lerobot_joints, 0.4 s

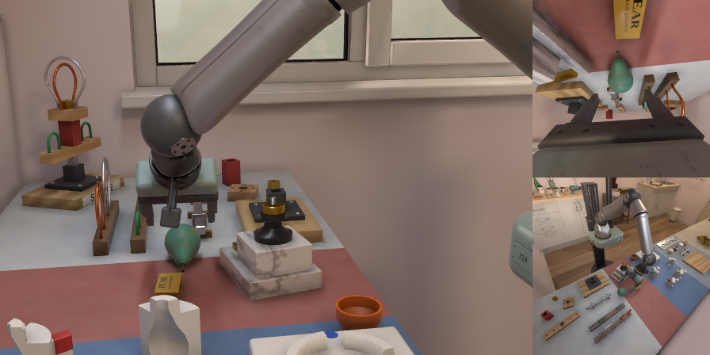R joints -12 50 -22 86 -33 51 112, 627 -172 862, -3 -66 -75, 100 -4 0, 82. Torso joints 471. Base. Camera 633 744 1170, -15 -95 -27, -99 15 -1
{"j1.pos": -11.8, "j2.pos": 49.6, "j3.pos": -21.6, "j4.pos": 85.9, "j5.pos": -33.1, "j6.pos": 51.4, "j7.pos": 111.6, "grip.pos": 75, "t1.pos": 470.6, "forward.pos": 0.0, "left.pos": 0.0, "turn_left.pos": 0.0}

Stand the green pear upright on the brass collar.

{"j1.pos": -11.8, "j2.pos": 50.2, "j3.pos": -21.9, "j4.pos": 85.7, "j5.pos": -33.1, "j6.pos": 51.1, "j7.pos": 112.0, "grip.pos": 75, "t1.pos": 470.5, "forward.pos": 0.0, "left.pos": -0.1, "turn_left.pos": 0.0}
